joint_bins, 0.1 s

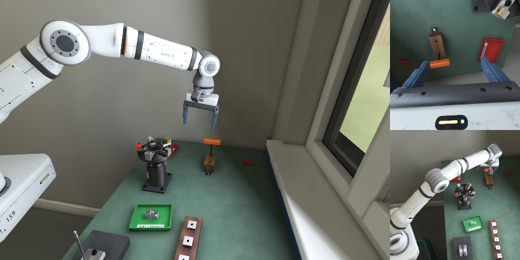R joints -13 49 55 10 77 121, 724 195 223, -6 15 -99, -94 33 11, 98. Torso joints 498. Base. Camera 624 -466 514, 12 89 -43, 99 -12 2

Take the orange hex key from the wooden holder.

125 139 113 120 129 132 227 128 128 128 128
